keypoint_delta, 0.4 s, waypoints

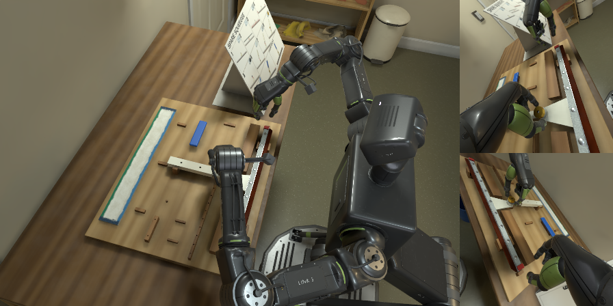R 147 860 817, 0 100 -1, -95 0 -31, 18, tips 15 24 124, 16 70 125, 6 43 74, -10 40 66, -21 39 60. L 26 881 603, 0 100 -1, 11 -1 -99, 18, tips 16 -24 124, 15 -70 126, 7 -44 68, -10 -41 61, -22 -40 54. Base. Camera 945, 3 79 61, 100 -4 0

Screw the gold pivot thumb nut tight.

R500500500496500499505500502t500500500i500500500m500499500r500500499l500500499 L500501500529499512471499489t499500500i500501500m500500503r500500503l501501504 B500500500
